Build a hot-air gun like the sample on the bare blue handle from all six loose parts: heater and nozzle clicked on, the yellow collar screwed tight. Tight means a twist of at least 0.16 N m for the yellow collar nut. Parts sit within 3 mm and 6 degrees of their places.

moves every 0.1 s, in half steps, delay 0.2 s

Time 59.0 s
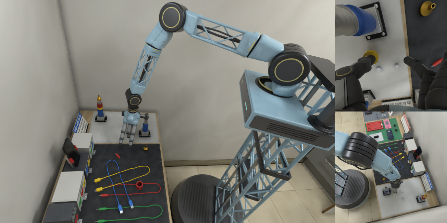C539 R479728464500600499487499401073t500447675i530625657m500543678r470624657e518550469

R415494479490498502500
R403500477484496502500t500499500
R401508475482496503500t500499501
R416518481486496503500
R434528484491498504500t500500501
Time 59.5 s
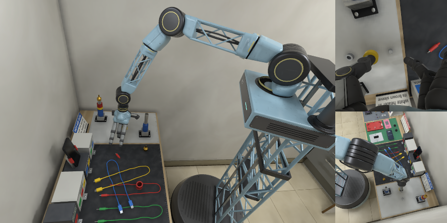C539 R459727459500600492489492401073t500447675i530625657m500543678r470625657e521562476

R456532487493498503500
R478532493t500501500
R494524500494500502500t500502500
R499514503488500502500
R503512503479500501500
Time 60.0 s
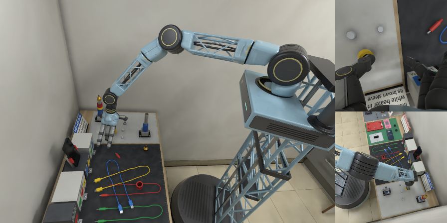C539 R446733455499599485491485402072t500448676i530625657m500543678r470625657e521577476

R506510504473500502500
R505510502469500503500
R504510500465500505500
R504508500463500503500t500498501
R504508500463500503500
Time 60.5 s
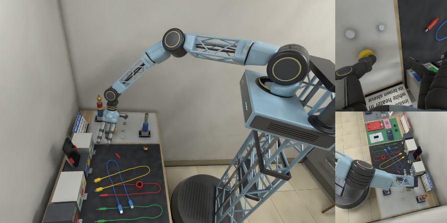C539 R446731457497594467491467406070t500450675i530625657m500543678r470625657e530584488

R506508498463500503500t500498501
R506508498463500503500
R506506498465500503500t500498501
R504502500467500504500
R504492505474500504500t500497501
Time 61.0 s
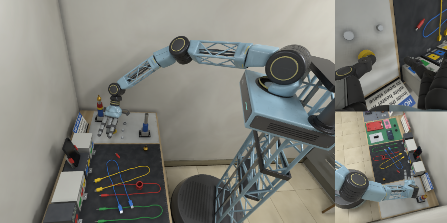C539 R446730458495584446492446416070t500450676i530625657m500543678r470625657e539599495

R504492505479500501500
R501492504485500501500
R501490502t500498500
R502486499
R502482499502500499500t500500499
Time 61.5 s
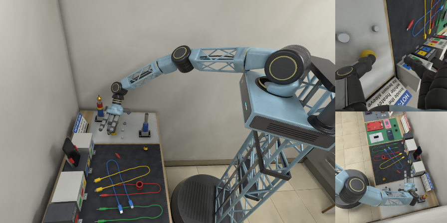C539 R447728459493574433493433426072t500447677i530625657m500543678r470625657e543606496

R499482498507500497500t500503499
R498480494512500498500
R497480493513498499500t500504500
R500484494515498499500t500504500
R500490496510500498500t500504500
